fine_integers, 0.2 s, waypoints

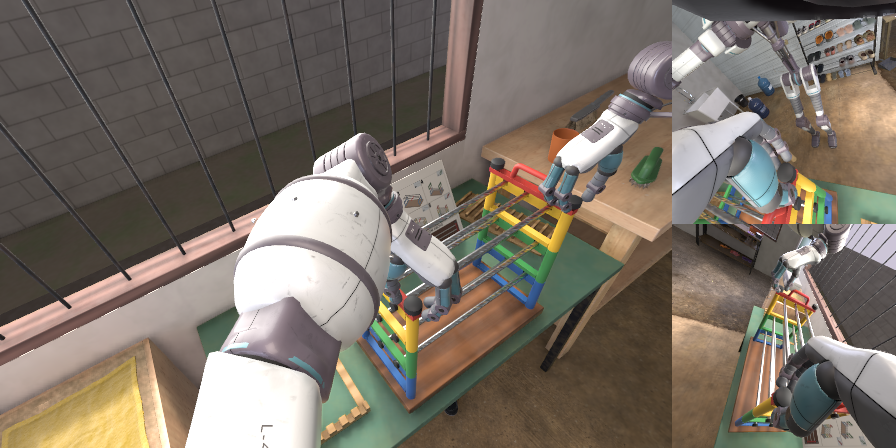R 624 -209 415, -3 -8 -100, 37 92 -9, 33, tips 21 29 153, 34 81 155, 9 83 154. L 623 212 416, 7 6 -100, 81 58 9, 35, tips 21 -28 153, 35 -85 154, 9 -82 154. Base. Camera 364 445 918, 68 -31 -67, -51 -85 -13
62391,-20932,41523,-5939,-30666,1343,3265,2107,2923,15318,3387,8144,15453,934,8312,15414,62343,21186,41575,14143,27580,1311,3456,2132,-2848,15339,3455,-8474,15428,904,-8214,15393,0,0,0

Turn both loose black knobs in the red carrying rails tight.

62340,-20778,41523,158,-31405,1371,3356,2107,3123,15318,3383,8479,15449,934,8468,15412,62302,21220,41575,8381,29942,1347,3440,2135,-2992,15341,3351,-8538,15477,903,-8480,15414,-10,-10,-2
